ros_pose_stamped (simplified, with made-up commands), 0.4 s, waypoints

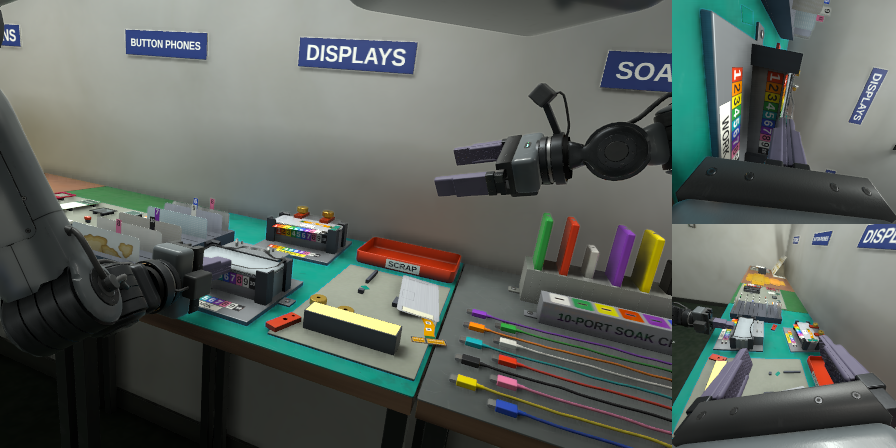R 173 -89 250, 69 68 -26, 72 -58 38, 94. L 234 256 61, 83 -55 -10, 8 -6 100, 0. Base. Camera -428 224 316, 94 -22 -25, -19 -98 10
right_pose: {position: {x: 0.1726, y: -0.0889, z: 0.2501}, orientation: {x: -0.659, y: -0.444, z: -0.596, w: 0.113}}
right_gripper: {position: 0.0940}
left_pose: {position: {x: 0.2340, y: 0.2558, z: 0.0606}, orientation: {x: 0.653, y: 0.350, z: 0.317, w: 0.592}}
left_gripper: {position: 0.0000}
base: {forward: 0.0000, left: 0.0000, turn_left: 0.000}

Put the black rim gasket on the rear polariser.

right_pose: {position: {x: 0.1730, y: -0.0889, z: 0.2504}, orientation: {x: -0.659, y: -0.444, z: -0.597, w: 0.113}}
left_pose: {position: {x: 0.2353, y: 0.2555, z: 0.0608}, orientation: {x: 0.655, y: 0.349, z: 0.316, w: 0.591}}
left_gripper: {position: 0.0200}
base: {forward: 0.0001, left: 0.0001, turn_left: 0.000}
